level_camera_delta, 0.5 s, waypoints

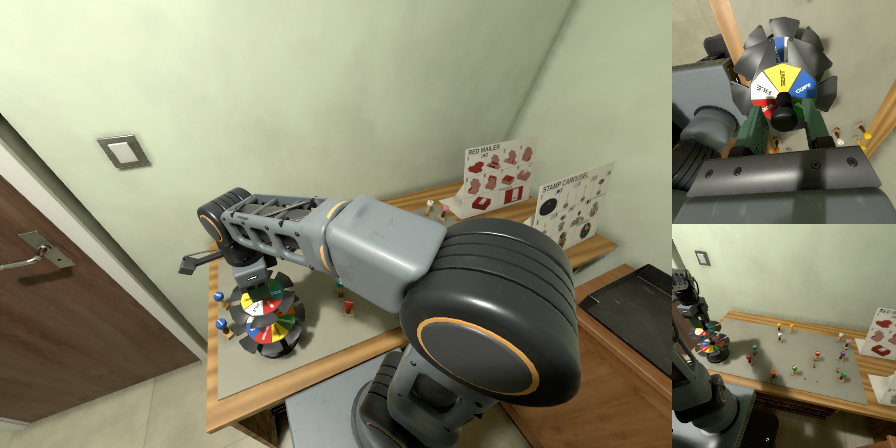R -164 419 280, 0 100 1, -42 -1 91, 44. Base. Camera 674, 0 66 75, 100 0 0

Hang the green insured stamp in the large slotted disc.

R502474501500500500500 B500500500
